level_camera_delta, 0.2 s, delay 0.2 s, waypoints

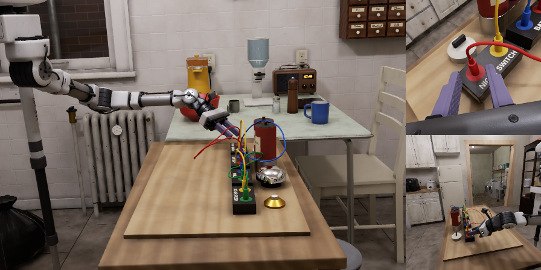R 89 419 1524, 65 50 -57, -66 0 -76, 34. Camera 496, -1 26 96, 100 4 0

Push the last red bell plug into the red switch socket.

R468457527519500523500
